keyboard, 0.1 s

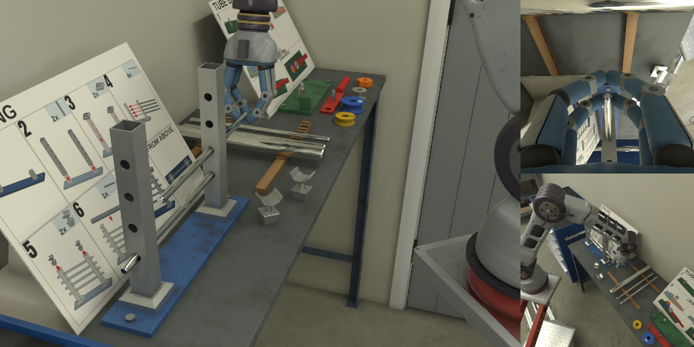R -24 405 991, -7 98 -20, 94 0 -33, 0, tips 19 -7 146, 18 6 146, -18 12 147, -18 -11 147. Base. Camera 539, 0 47 88, 100 0 0

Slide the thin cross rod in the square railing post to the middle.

> a2 s8
